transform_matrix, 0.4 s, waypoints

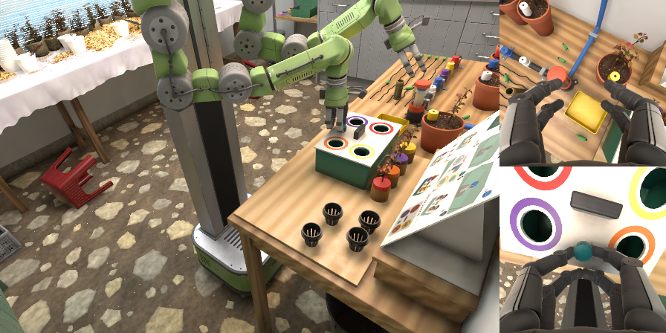R 417 138 130, 7 2 -100, 26 -96 0, 19, tips 18 -17 144, 18 18 145, -18 3 140, -18 -6 141. L 548 427 252, 49 24 -84, 44 -90 1, 61, tips 19 39 147, 18 -39 147, -18 -39 147, -18 39 147. Base. Camera 803 -691 707, -55 55 -63, 77 63 -11
right matrix: 0.962 0.265 0.068 0.417 0.264 -0.964 0.020 0.138 0.071 -0.001 -0.997 0.130; gripper: 0.019; thumb: 0.018 -0.017 0.144; index: 0.018 0.018 0.145; middle: -0.018 0.003 0.140; ring: -0.018 -0.006 0.141
left matrix: 0.752 0.442 0.489 0.548 0.374 -0.897 0.236 0.427 0.543 0.005 -0.840 0.252; gripper: 0.061; thumb: 0.019 0.039 0.147; index: 0.018 -0.039 0.147; middle: -0.018 -0.039 0.147; ring: -0.018 0.039 0.147
base: 0.000 0.000 0.000

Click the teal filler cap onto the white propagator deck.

right matrix: 0.962 0.264 0.067 0.417 0.263 -0.965 0.021 0.138 0.070 -0.002 -0.998 0.130; gripper: 0.007; thumb: 0.018 -0.018 0.144; index: 0.018 0.019 0.146; middle: -0.018 0.004 0.141; ring: -0.018 -0.006 0.142
left matrix: 0.752 0.442 0.489 0.548 0.373 -0.897 0.236 0.427 0.543 0.005 -0.840 0.252; thumb: 0.019 0.038 0.147
